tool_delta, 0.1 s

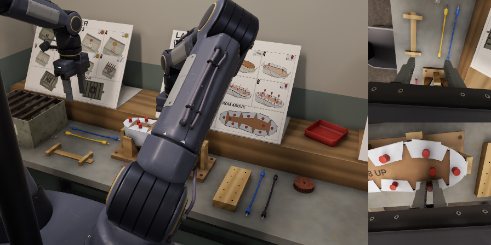R -15 557 935, 0 100 0, 92 0 -39, 11. L -335 488 1062, 0 100 0, 40 0 92, 54. Base. Camera 689, 0 49 87, 100 -1 0

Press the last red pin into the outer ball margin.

R499500509500500500489 L500500500500500500500 B500500500
